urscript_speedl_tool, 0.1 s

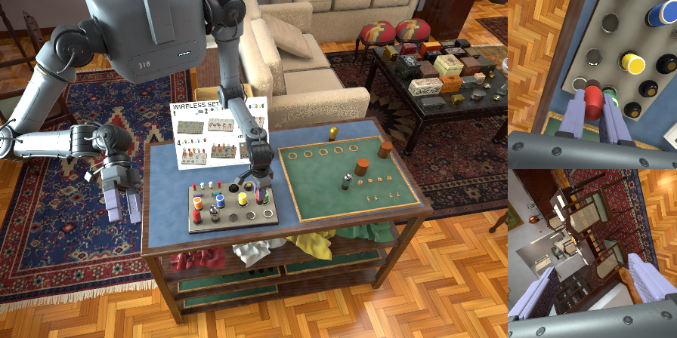R -314 735 488, 23 47 -85, 14 85 51, 94. L 26 1056 810, 1 100 0, -39 1 92, 23. Base. Camera 2030, 0 75 66, 100 0 0

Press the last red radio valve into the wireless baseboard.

speedl(in_tool([0.000, 0.000, 0.000, 0.00, 0.00, 0.00]), a=5) # right
rq_move(0) # right
speedl(in_tool([0.110, -0.012, 0.109, 0.01, 0.02, 0.04]), a=5) # left
rq_move(208) # left
set_base([0.000, 0.000, 0.00])
